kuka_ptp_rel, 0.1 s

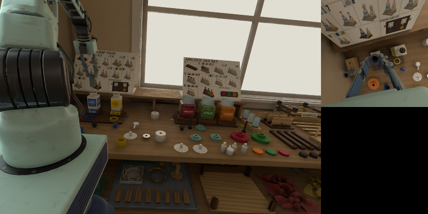R joints -27 38 -18 73 9 54 9, 675 154 1126, 29 -1 -96, 1 -100 1, 37. Torso joints 443. Base. Camera -255 -218 1289, 94 -4 -35, -2 -100 8

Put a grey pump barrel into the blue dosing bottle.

PTP_REL {A1 0.09, A2 0.81, A3 0.24, A4 0.82, A5 0.16, A6 -1.60, A7 -0.04}
GRIP(28.3)
